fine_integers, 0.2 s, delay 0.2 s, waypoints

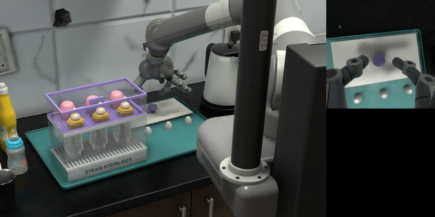R 834 91 96, 44 -3 -90, 7 -99 7, 47, tips 0 -36 176, 30 124 157, 0 34 178, -30 122 159. Base. Camera -810 524 874, 86 -25 -44, -27 -96 1
83403,9098,9616,30055,1311,6989,4704,0,-3612,17617,3034,12445,15695,0,3421,17843,-3034,12233,15916,0,0,0

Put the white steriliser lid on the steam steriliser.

83395,9196,7874,30061,1316,7007,4716,0,-3629,17611,3034,12376,15848,0,3431,17836,-3034,12467,15690,83,0,0
